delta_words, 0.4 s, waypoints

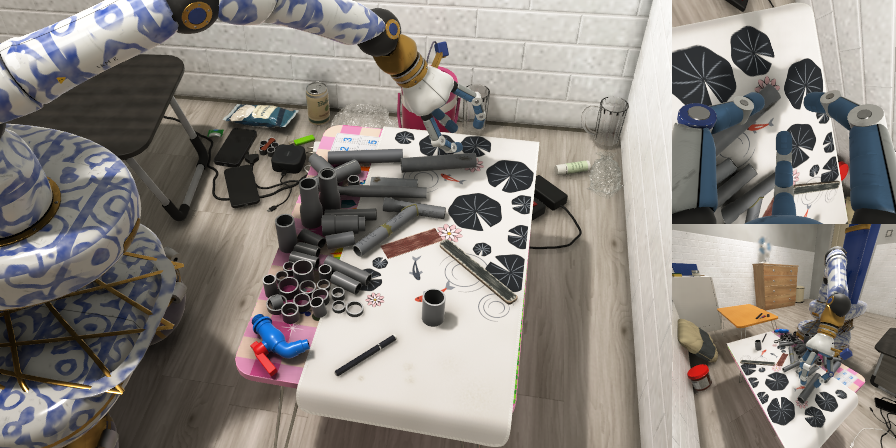R 171 841 1071, 57 82 1, 44 -29 -85, 44, tips 0 -30 146, 26 15 147, -26 15 147. Camera 1236, -4 70 71, 100 6 0

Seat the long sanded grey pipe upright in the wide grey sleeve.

R right 19 down 58 tipaway 0 close 1t500500500i499500500m500499500
